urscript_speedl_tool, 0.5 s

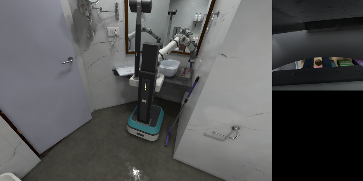R 807 612 1545, 10 99 -4, -40 0 -92, 18. Base. Camera 1434, 2 56 83, 100 -3 0

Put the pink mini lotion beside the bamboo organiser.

speedl(in_tool([-0.098, -0.001, -0.057, 0.00, -0.24, 0.00]), a=5)
rq_move(229)
set_base([0.000, 0.000, 0.000])
